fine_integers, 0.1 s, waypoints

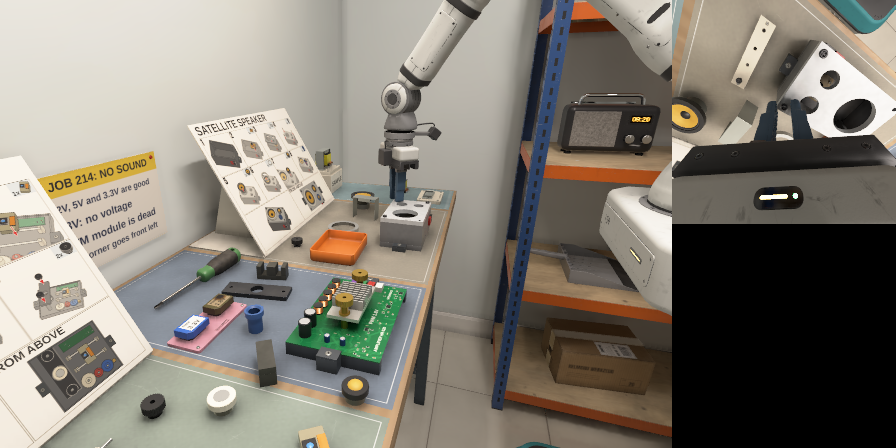R 577 -168 80, 0 1 -100, -62 78 1, 16. Base. Camera 397 748 357, 32 -88 -35, -94 -34 -1
57665,-16799,8005,-10294,29645,127,1641,0,0,0

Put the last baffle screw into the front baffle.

57781,-17012,10263,-14286,27966,144,1641,-50,0,0
